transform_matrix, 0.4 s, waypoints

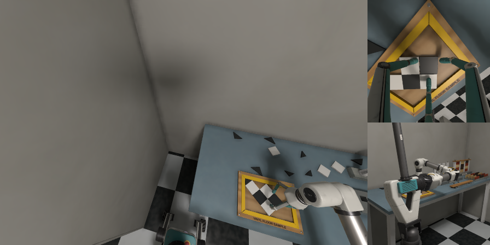R 436 -464 33, 0 -5 -100, -97 -25 2, 68, tips 0 -40 199, 35 20 200, -35 20 199. Base. Camera 277 6 861, 54 13 -83, 23 -97 -1
matrix: 0.251 -0.968 -0.004 0.436 -0.967 -0.250 -0.050 -0.464 0.047 0.017 -0.999 0.033; gripper: 0.068; thumb: 0.000 -0.040 0.199; index: 0.035 0.020 0.200; middle: -0.035 0.020 0.199
base: 0.000 0.000 0.000

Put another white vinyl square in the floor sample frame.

matrix: 0.251 -0.968 -0.004 0.436 -0.967 -0.251 -0.050 -0.463 0.047 0.017 -0.999 0.087; middle: -0.035 0.020 0.200
base: 0.000 -0.001 0.000
